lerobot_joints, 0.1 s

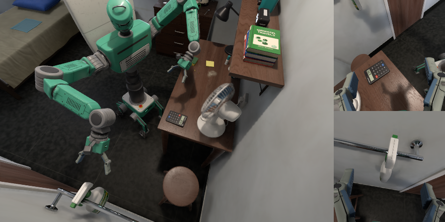R joints 145 49 30 78 74 78 86, 588 -675 369, 29 -71 -64, -93 -37 -1, 116. L joints 143 15 32 102 30 -41 76, 477 12 282, -6 -77 -64, -99 13 -7, 116. Torso joints 231. Base. Camera 895 -585 1030, -33 41 -85, 76 65 2
{"right_j1.pos": 145.5, "right_j2.pos": 48.7, "right_j3.pos": 30.4, "right_j4.pos": 78.4, "right_j5.pos": 74.3, "right_j6.pos": 78.5, "right_j7.pos": 86.2, "right_grip.pos": 100, "left_j1.pos": 142.7, "left_j2.pos": 14.7, "left_j3.pos": 32.4, "left_j4.pos": 102.4, "left_j5.pos": 29.8, "left_j6.pos": -41.2, "left_j7.pos": 75.8, "left_grip.pos": 100, "t1.pos": 231.2, "forward.pos": 0.0, "left.pos": 0.0, "turn_left.pos": 0.0}

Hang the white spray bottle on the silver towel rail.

{"right_j1.pos": 146.8, "right_j2.pos": 48.0, "right_j3.pos": 30.7, "right_j4.pos": 79.6, "right_j5.pos": 75.2, "right_j6.pos": 80.4, "right_j7.pos": 86.6, "right_grip.pos": 100, "left_j1.pos": 142.7, "left_j2.pos": 14.6, "left_j3.pos": 32.4, "left_j4.pos": 102.3, "left_j5.pos": 29.9, "left_j6.pos": -41.2, "left_j7.pos": 75.8, "left_grip.pos": 100, "t1.pos": 231.2, "forward.pos": -0.1, "left.pos": -0.2, "turn_left.pos": 0.0}
